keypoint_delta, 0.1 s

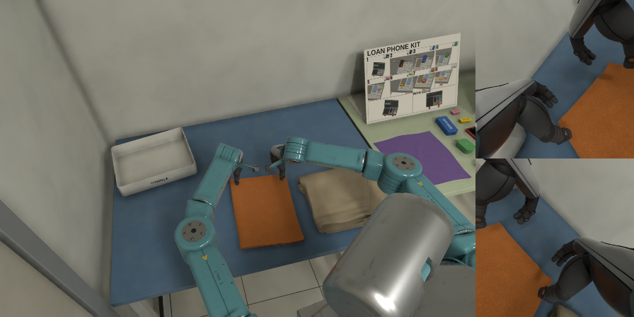R 94 914 754, 0 100 -3, -22 3 97, 59, tips 15 10 124, 21 84 125, 4 84 125. L -51 915 742, 0 100 -3, -5 -3 -100, 59, tips 15 -10 124, 21 -84 125, 4 -84 125. Base. Camera 1781, -4 75 66, 100 6 0

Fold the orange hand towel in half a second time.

R499515502502499495500501503t500500500i500500500m500500500 L499515502501499494502500503t500500500i500500500m500500500
